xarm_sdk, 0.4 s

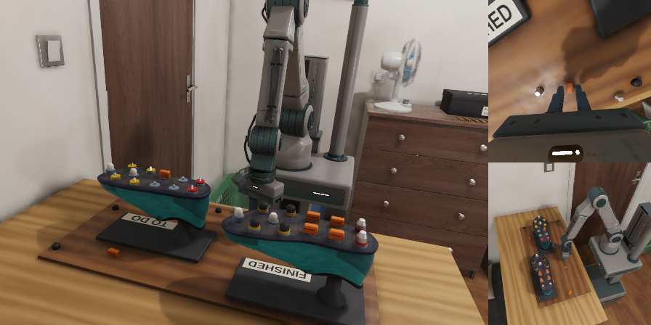R 414 -7 862, 0 0 -100, -34 -94 0, 22. Base. Camera 1203 183 1334, -89 -27 -36, -31 95 6
arm.set_servo_cartesian([414.3, -7.5, 862.2, 179.8, 0.0, -20.1])
arm.set_gripper_position(171)
base.move(0.0, 0.0, 0.0)

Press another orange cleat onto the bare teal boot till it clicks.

arm.set_servo_cartesian([414.1, -7.5, 845.1, 179.7, 0.1, -20.0])
base.move(-0.1, 0.0, 0.0)
